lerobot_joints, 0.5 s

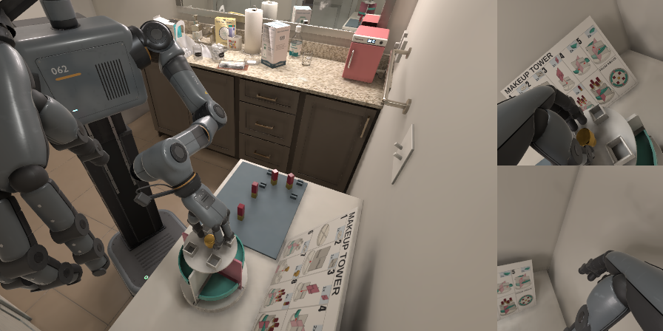R joints 103 49 -58 47 -107 94 -128, 702 -169 578, -3 23 -97, 86 -49 -14, 96, tips 17 -13 122, 29 106 123, 6 107 125, -18 107 121. L joints 44 16 -48 94 9 -98 76, 609 7 218, 0 -3 -100, -95 -33 1, 32, tips 16 -22 124, 26 -71 125, 6 -71 125, -13 -40 66. Torso joints 769. Camera 910 -172 769, -52 52 -68, 69 72 3
{"right_j1.pos": 102.7, "right_j2.pos": 49.3, "right_j3.pos": -58.3, "right_j4.pos": 47.4, "right_j5.pos": -107.4, "right_j6.pos": 94.0, "right_j7.pos": -128.5, "right_grip.pos": 100, "right_thumb_x.pos": 16.8, "right_thumb_y.pos": -12.7, "right_thumb_z.pos": 121.9, "right_index_x.pos": 29.1, "right_index_y.pos": 106.0, "right_index_z.pos": 123.5, "right_middle_x.pos": 5.6, "right_middle_y.pos": 107.0, "right_middle_z.pos": 124.6, "right_ring_x.pos": -18.0, "right_ring_y.pos": 106.8, "right_ring_z.pos": 121.1, "left_j1.pos": 44.0, "left_j2.pos": 16.4, "left_j3.pos": -48.2, "left_j4.pos": 94.0, "left_j5.pos": 9.4, "left_j6.pos": -97.7, "left_j7.pos": 75.7, "left_grip.pos": 34, "left_thumb_x.pos": 16.4, "left_thumb_y.pos": -22.4, "left_thumb_z.pos": 123.6, "left_index_x.pos": 25.7, "left_index_y.pos": -71.4, "left_index_z.pos": 125.2, "left_middle_x.pos": 5.6, "left_middle_y.pos": -71.2, "left_middle_z.pos": 124.5, "left_ring_x.pos": -13.1, "left_ring_y.pos": -40.4, "left_ring_z.pos": 66.4, "t1.pos": 768.5}

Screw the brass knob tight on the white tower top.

{"right_j1.pos": 102.7, "right_j2.pos": 49.4, "right_j3.pos": -58.3, "right_j4.pos": 47.4, "right_j5.pos": -107.3, "right_j6.pos": 94.0, "right_j7.pos": -128.5, "right_grip.pos": 100, "right_thumb_x.pos": 16.8, "right_thumb_y.pos": -12.7, "right_thumb_z.pos": 121.9, "right_index_x.pos": 29.1, "right_index_y.pos": 105.9, "right_index_z.pos": 123.5, "right_middle_x.pos": 5.6, "right_middle_y.pos": 107.0, "right_middle_z.pos": 124.6, "right_ring_x.pos": -18.0, "right_ring_y.pos": 106.8, "right_ring_z.pos": 121.1, "left_j1.pos": 45.5, "left_j2.pos": 12.4, "left_j3.pos": -48.4, "left_j4.pos": 89.2, "left_j5.pos": 6.0, "left_j6.pos": -103.2, "left_j7.pos": 83.1, "left_grip.pos": 34, "left_thumb_x.pos": 16.3, "left_thumb_y.pos": -22.0, "left_thumb_z.pos": 123.5, "left_index_x.pos": 26.0, "left_index_y.pos": -71.4, "left_index_z.pos": 125.2, "left_middle_x.pos": 5.6, "left_middle_y.pos": -71.9, "left_middle_z.pos": 124.5, "left_ring_x.pos": -13.4, "left_ring_y.pos": -41.0, "left_ring_z.pos": 65.7, "t1.pos": 768.5}
